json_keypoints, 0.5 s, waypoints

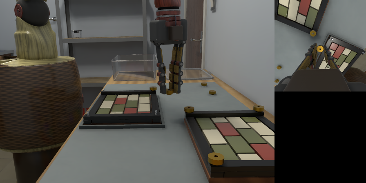R 414 -492 110, 1 0 -100, -99 -13 -1, 24. Camera 140 -1132 268, 26 93 -24, 96 -28 -3
{"arm": {"points": [412.5, -492.4, 230.4, 435.6, -489.6, 110.7, 392.3, -495.1, 110.2]}}

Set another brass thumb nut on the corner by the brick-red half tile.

{"arm": {"points": [361.3, -524.9, 207.1, 377.7, -520.7, 87.1, 345.7, -529.5, 87.0]}}
